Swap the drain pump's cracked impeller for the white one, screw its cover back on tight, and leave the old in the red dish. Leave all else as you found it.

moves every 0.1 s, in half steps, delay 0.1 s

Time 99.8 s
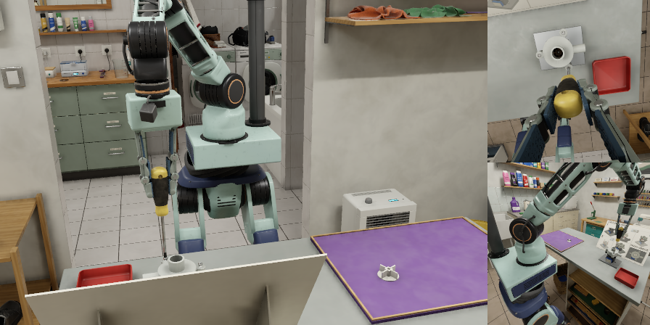C520 R453592467499600500409499458031e446507553

R498502501501392497500
R498502501500392500500e468520498
R500502500500392500500
R497502499500394500500
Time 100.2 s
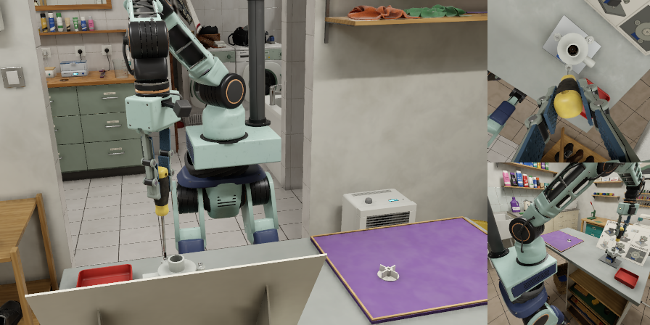C520 R453592467499600500467500405031e439511553

R497502499499396498500
R499502498500394500500e471524497
R498502496500402500500
R498502496500438500500
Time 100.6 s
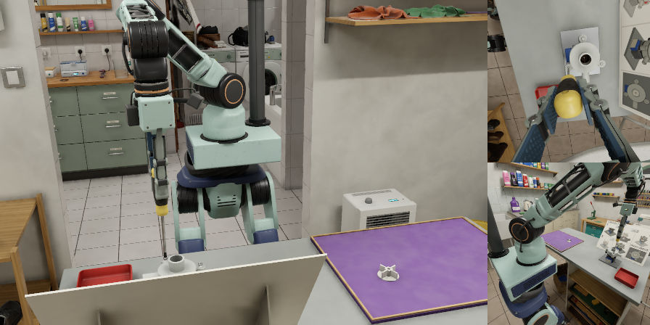C520 R453592467499600500544501410031e434515552

R497502499497478499500
hold
R499502498
R501502497500502500500
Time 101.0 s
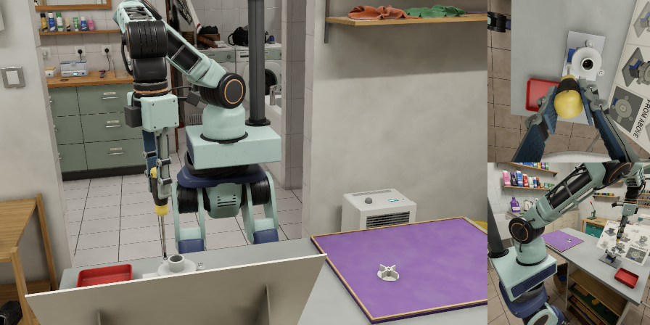C520 R453592467500600500560500420031e432517552

R502496499498510501500
R502490499498524501500
R500490500499556498500
R501496502499588498500
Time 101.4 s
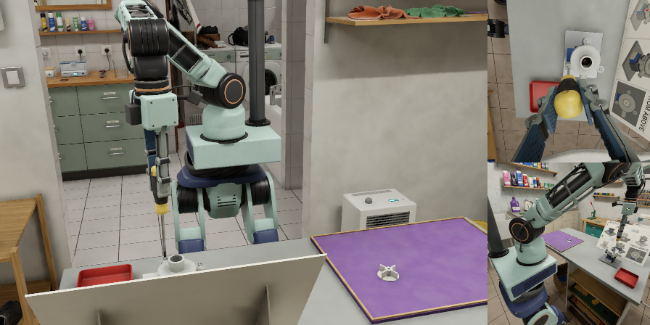C520 R453591467500600500548500412031e433516552

R500498500500600500500e521482503
R502500499501602502500
R502500499500602500500
R500498500500602500500
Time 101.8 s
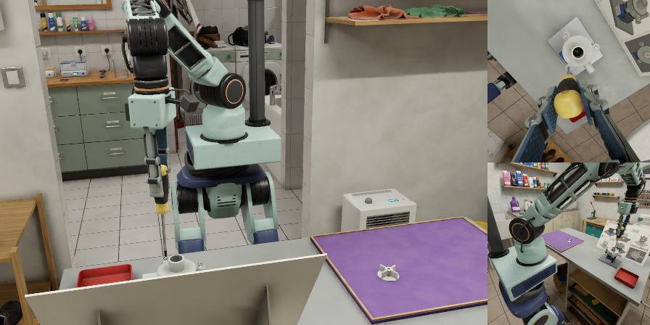C520 R453591467500600500474500403031e438512553

R498498501500602500500e521488501
R499500498500604500500
R500502500500604500500
R502498499500602500500
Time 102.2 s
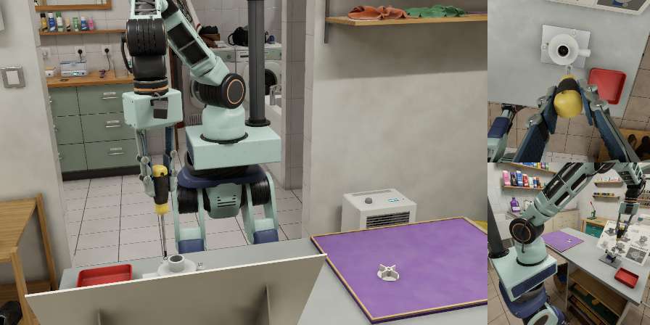C520 R453591467500600500414500450031e443509553

R500498500500602500500e520490499
R500500500500602500500
R500502500500602500500
R500500500500602500500
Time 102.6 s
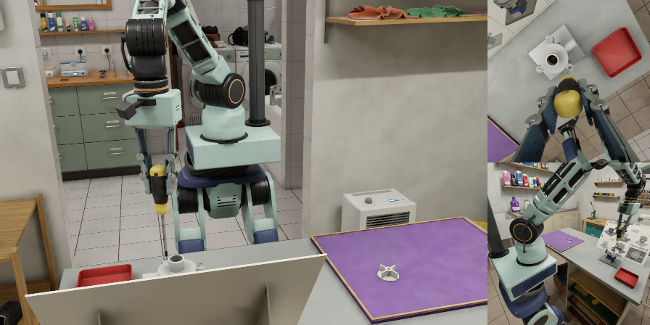C520 R453591467500600500403500525031e448506553

R500498500500604500500
R498498501500604500500e517494498
R500498500500602500500
R498500501500602500500
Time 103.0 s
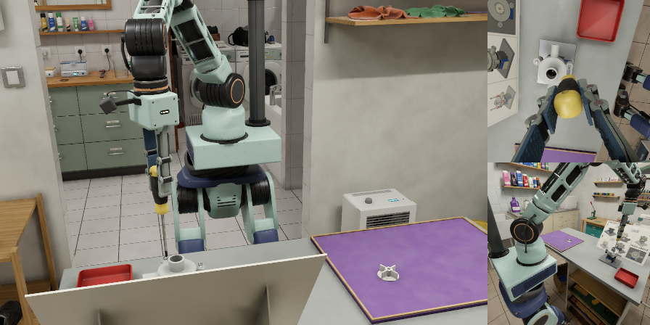C520 R453591467500600500449500586031e453504553

R500500500500602500500
R500500500501602502500
R500500500501602502500e517496498
R500500500500602500500
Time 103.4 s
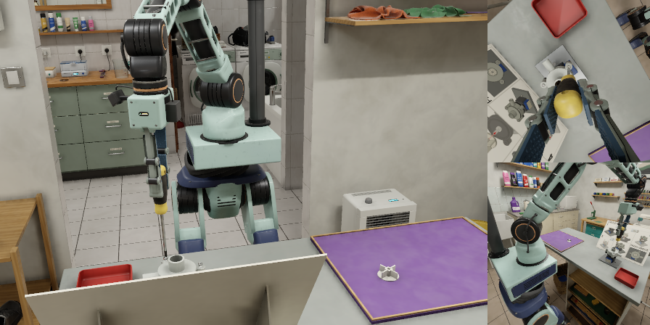C520 R453591467500600500524500597031e459503552

R498500501500602500500
R501500502500596500500
R500504500499560503500
R498510501499514503500
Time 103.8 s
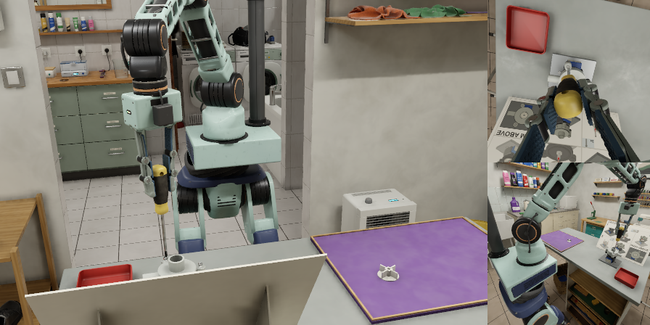C520 R453591467500600500582500557031e463502552

R500508500500458500500
R499504498499416498500
R499504498499398498500e472506503
R501504497500394500500
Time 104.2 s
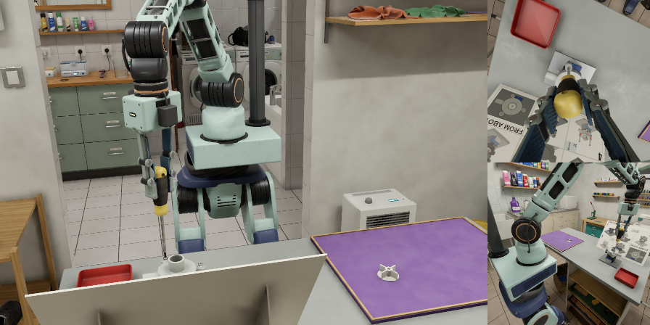C520 R453592467500600500555500583031e462502552

R502504499500394500500
R500504500499392498500
R500504500499392498500e470506502
R501504497499392498500
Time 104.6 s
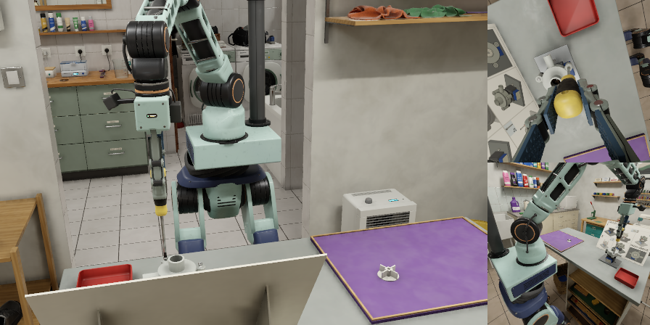C520 R453592467499600500479500598031e457503553

R501504497501394497500
R502504499499394498500
R502502499499392498500
R500502500499392498500e468512503
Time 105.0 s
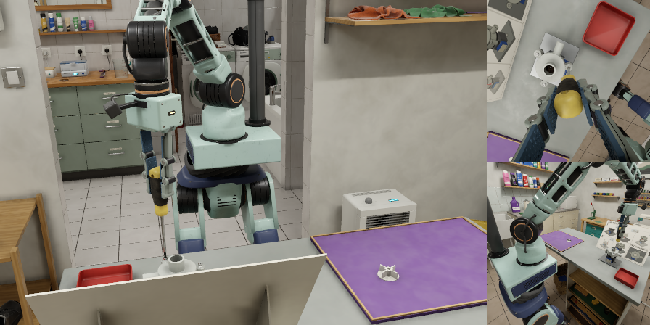C520 R453592467499600500415499553031e452505553

R500502500501394497500
R500502500501394497500
R501502502499394498500
R501502502499396498500e470514502
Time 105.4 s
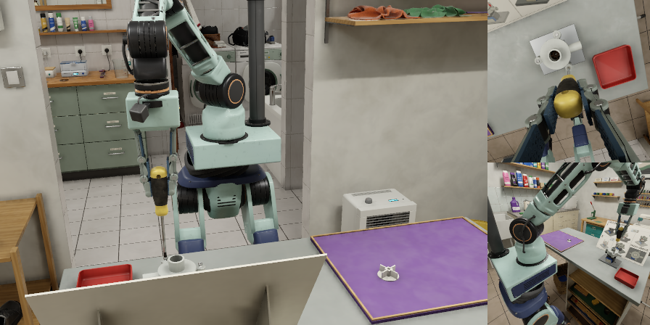C520 R453592467499600500403499476031e447507553

R500502500502394499500
R497502499502394499500
R497502499499396498500
R498502501499396498500e468520498
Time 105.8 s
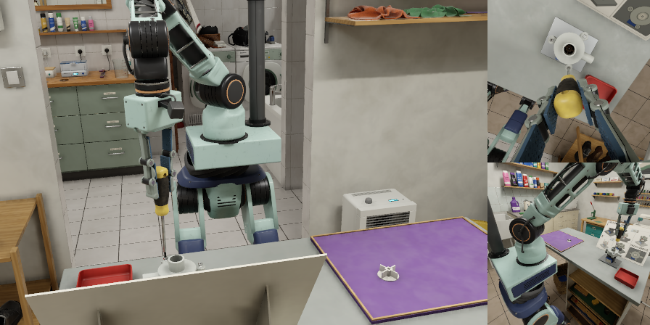C520 R453592467499600500450500414031e441510553

R499502498500396500500
R499502498500396500500
R499502498500396500500
R499502498499402498500e471524497
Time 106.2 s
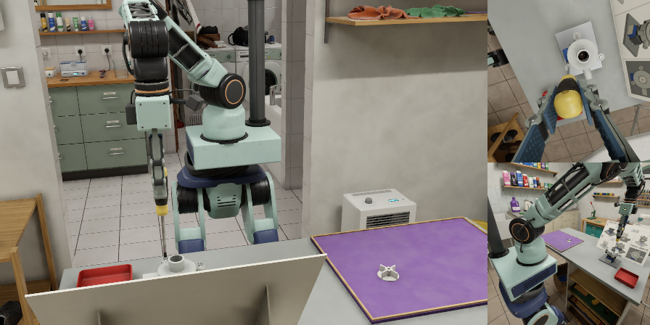C520 R453592467499600500526500403031e436514553

R498502496499438498500
hold
R499502498
hold
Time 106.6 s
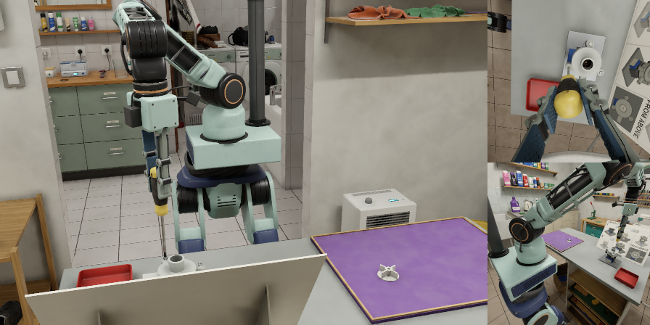C520 R453592467500600501560501420031e432518552

hold
R502496499498510501500
R503490501498526501500
R503490501498558501500
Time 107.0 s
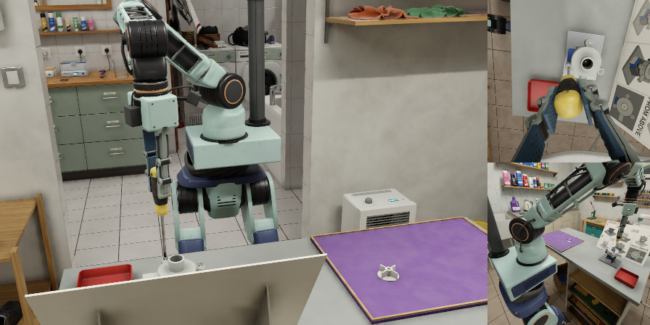C520 R453592467499600500556501417031e432517552

R500496500499588498500
R500500500499600498500e521484501
R500500500500602500500
R500500500500604500500
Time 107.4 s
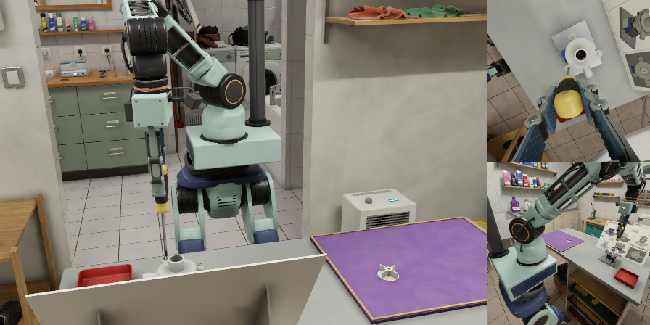C520 R453591467500600500494500400031e436513553

R502498499500604500500
R500498500500602500500e521486498
R500498500500602500500
R500500500500604500500
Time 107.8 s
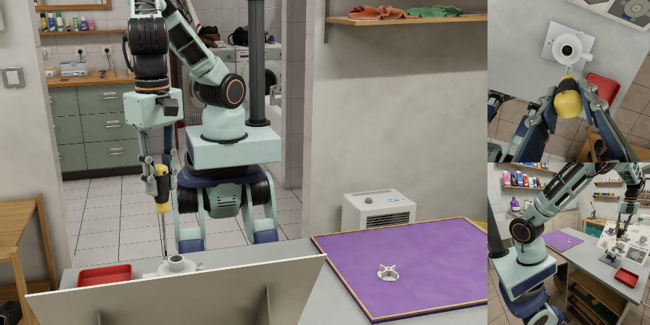C520 R453591467500600500426500433031e442509554

R502500499500604500500
R499500498500604500500e521490496
R497500499500602500500
R498500501500604500500
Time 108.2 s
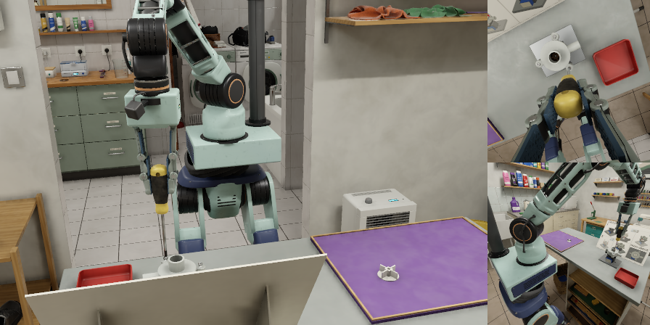C520 R453591467500600500400500506031e447506553

R500498500500602500500
R500498500500602500500e520494499
R500500500500602500500
R500500500500604500500
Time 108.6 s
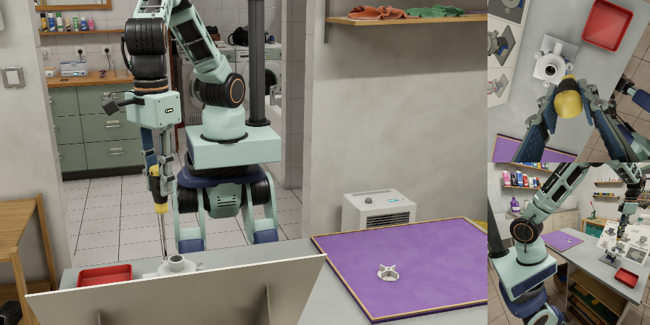C520 R453591467500600500433500574031e452504553

R500500500500604500500
R500500500500602500500
R498500501500602500500e516494501
R501500502500602500500
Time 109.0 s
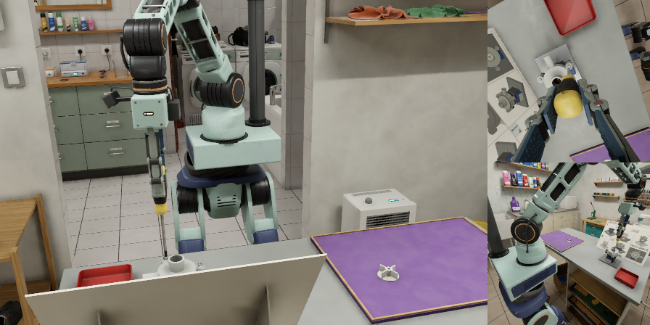C520 R453591467501600500505500600031e457503552

R498500501501602502500
R500498500501604502500
R500500500498596501500e516496501
R501506502498558501500
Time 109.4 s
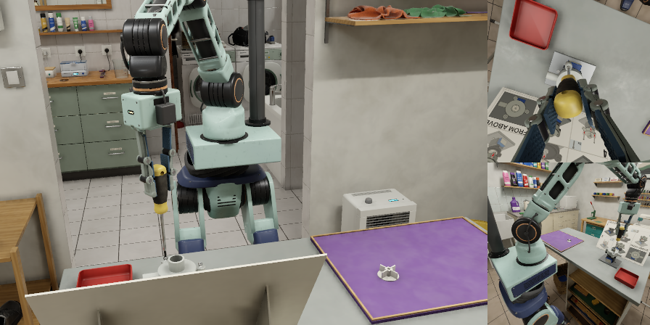C520 R453591467500600500574500567031e462502552

R499510503500514500500
R499506498500460500500
R501504497500416500500
R501504497500398500500
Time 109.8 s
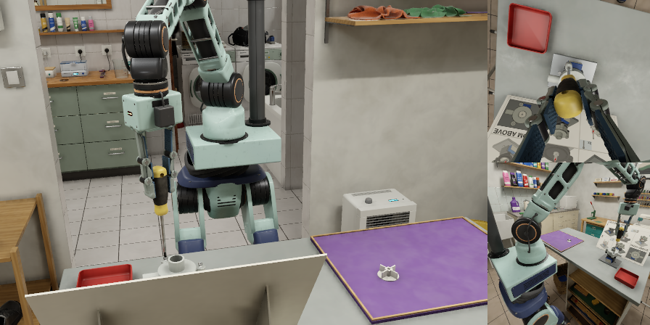C520 R453592467500600500570500571031e462502552

R500504500499394498500
R500504500499392498500e470506502
R501504497499392498500
R501502497501392497500
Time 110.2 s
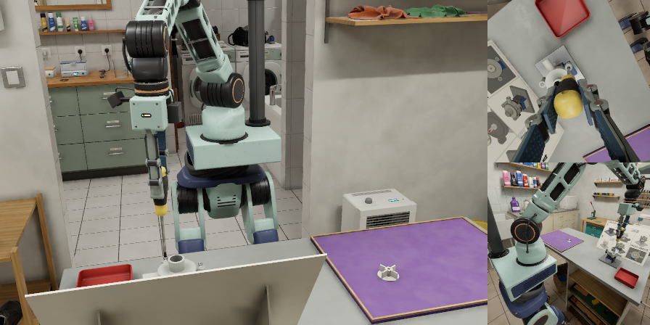C520 R453592467499600500499500600031e458503553

R501502497499394498500
R502502499499392498500
R502502499499392498500e471508504
R502502499499396498500
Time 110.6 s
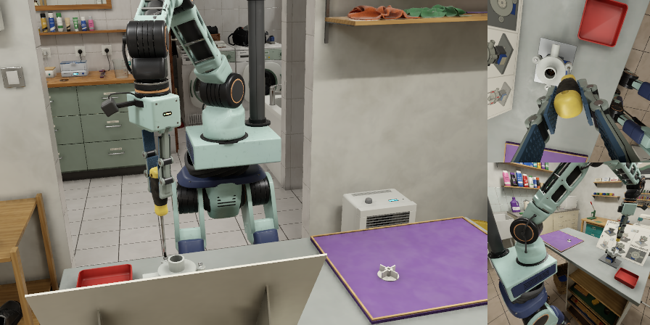C520 R453592467499600501427499569031e453504552

R500502500499394498500
R501502502499394498500
R500502500501394497500e467514501
R500502500501394497500
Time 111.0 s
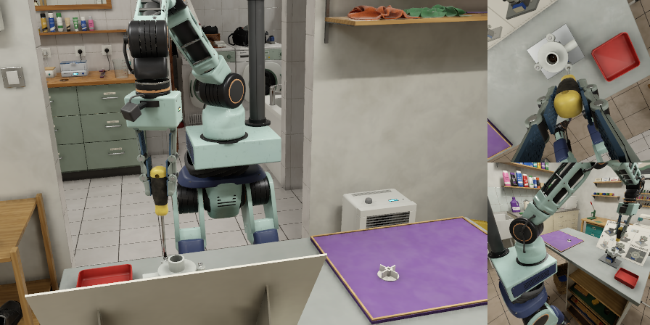C520 R453592467499600500400499496031e448506553

R498502501501396497500
R498502501499396498500
R500502500500396500500e470520499
R500502500500396500500
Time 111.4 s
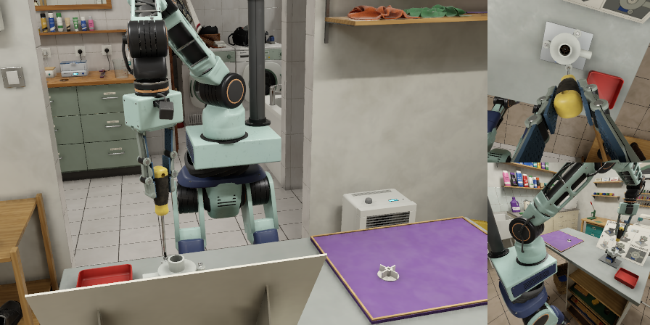C520 R453592467499600500433499426031e442509554

R497502499502396499500
R497502499500394500500
R499502498500394500500e471522497
R499502498500394500500
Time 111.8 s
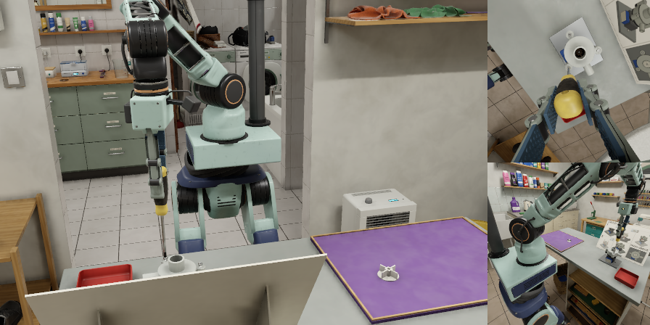C520 R453592467500600500506500400031e437513553

R499502498500394500500
R499502498500396500500
R499500498500396500500e475528495
R501500497499394498500
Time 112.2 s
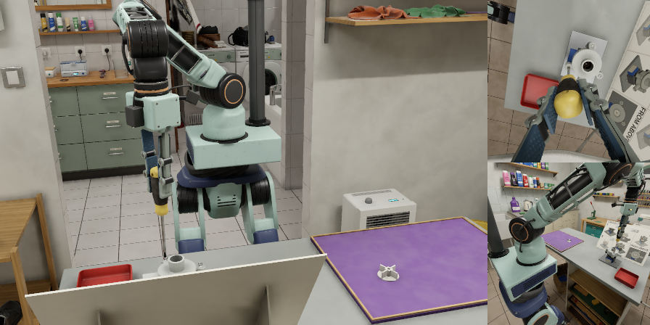C520 R453592467499600500576501435031e432517552

R501500497499404498500
R501500497498440501500
hold
hold
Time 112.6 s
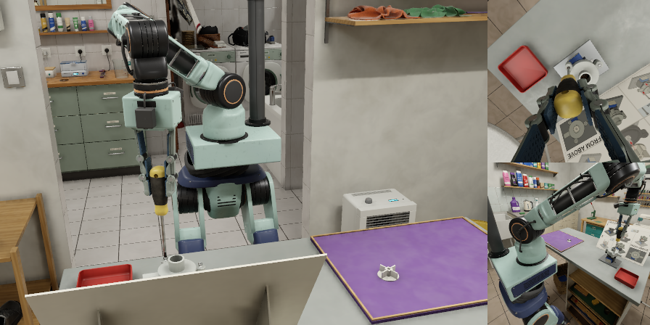C520 R453592467499600501599501485031e428522551

R499500498497500499500
hold
hold
R501490497497504499500
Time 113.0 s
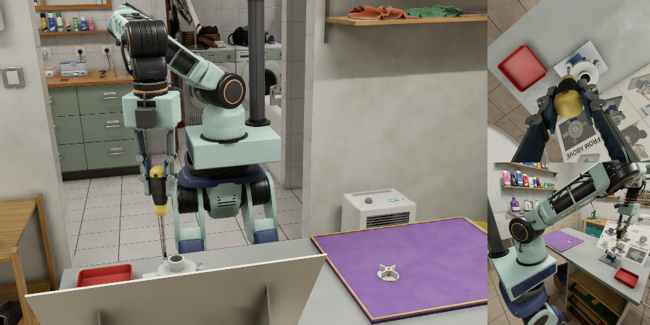C520 R453592467500600501599500486031e428522551

R501480497497512499500
R501478497498542501500
R500484500500572500500e515482503
R501488497500590500500e518484500
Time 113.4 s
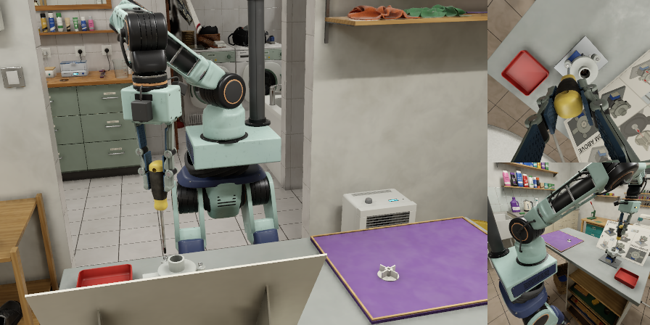C520 R453589467500600500593500464031e430520551

R502488495500594500500
R504488494500594500500
R503490492500594500500
R503492492500594500500
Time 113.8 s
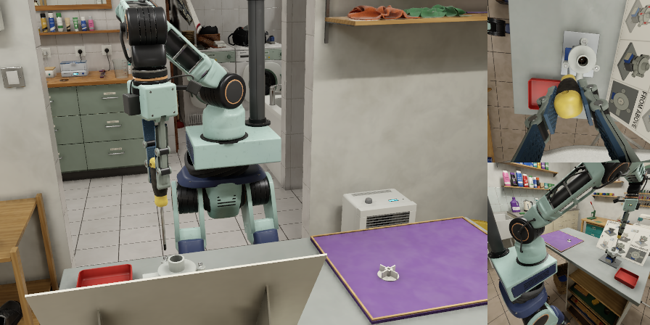C520 R454586465500600500547500412031e434516551

R503492489500596500500e521490494
R503494489500596500500e521494492
R502494490500594500500e523492493
R503494489500594500500e523492493
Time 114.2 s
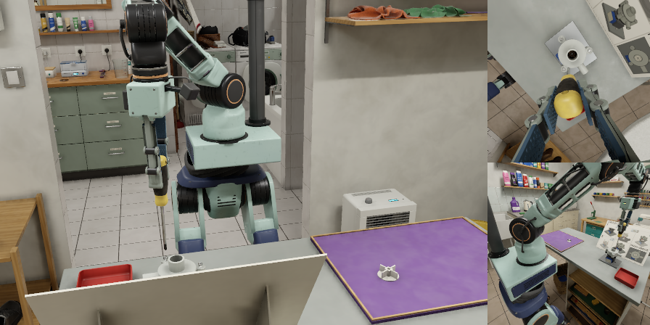C520 R454585463500600500476500403031e440514550

R505496488500594500500e524494490
R503496489500596500500e524494490
R503496489500596500500e523494493
R503496489500594500500e522496491
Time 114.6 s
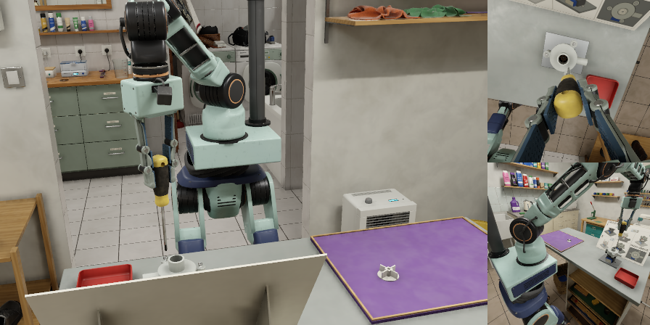C520 R455584461500600500418500443031e445512548

R505498488500596500500e522498491
R505498488500596500500e522500491
R503496489500596500500e522500491
R503496489500596500500e521500489
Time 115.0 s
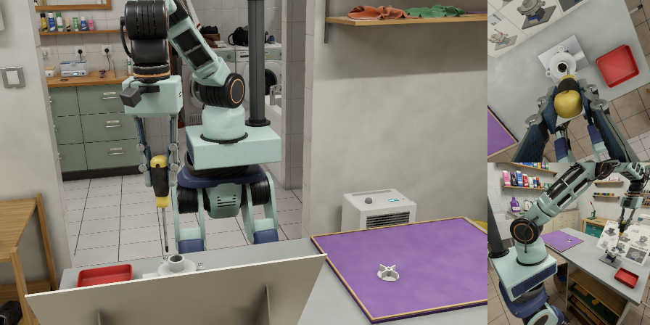C520 R456583458500600500401500512031e450512546

R503498487500594500500e520500490
R503500487498594501500e519500488
R505500488498594501500
R505498488500594500500
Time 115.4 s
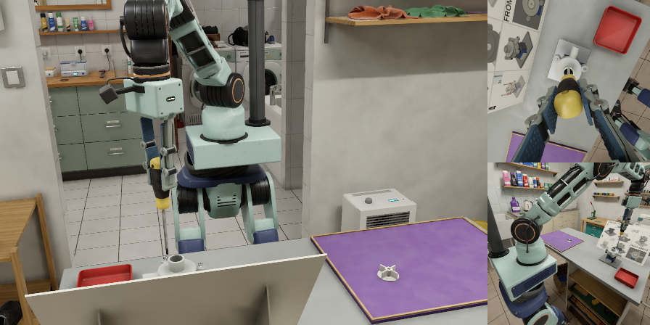C520 R457583455500600500433500574031e454512543

R503498487500596500500
R503500487500596500500
R505500488500596500500
R505500488500596500500e514508488
